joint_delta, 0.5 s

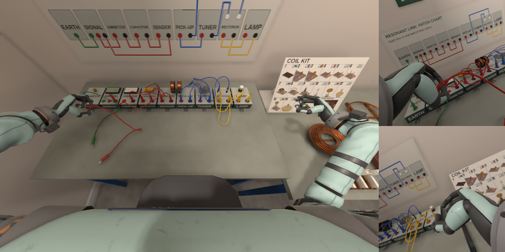R joints 5 23 44 108 105 -90 55, 429 -410 196, 40 85 -34, 91 -42 0, 11, tips 15 23 91, 14 56 91, 5 36 62. L joints -28 85 12 120 91 -11 22, 415 375 188, 35 -47 -81, -92 -3 -39, 0, tips 15 -30 89, 16 -47 90, 6 -38 52. Torso joints 286. Base. Head 0 55. Camera 104 0 578, 50 0 -86, 0 -100 0

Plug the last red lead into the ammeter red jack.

R500500500500500500500501t500500500i500500501m500500499 L582285492493438491560500t503481488i504517488m500500500 B500500500 E500499
